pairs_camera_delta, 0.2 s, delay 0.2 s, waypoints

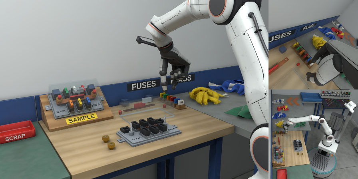R 161 -13 1204, -4 97 23, 68 -15 72, 24, tips 21 35 177, 22 99 178, 9 62 105, -14 58 94, -30 55 84. Base. Camera 415, -2 -97 -26

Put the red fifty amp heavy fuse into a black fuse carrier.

position x=+27 y=+5 z=+72 rotation rx=-0.4 ry=+16.2 rz=+3.2 grip=-1 thumb thumb_x=+0 thumb_y=+0 thumb_z=+0 index index_x=+0 index_y=+0 index_z=+0 middle middle_x=-1 middle_y=+0 middle_z=-1 ring ring_x=+0 ring_y=+0 ring_z=+0 little little_x=+0 little_y=+0 little_z=+0 | base forward=+0 left=+0 turn_left=+0.1
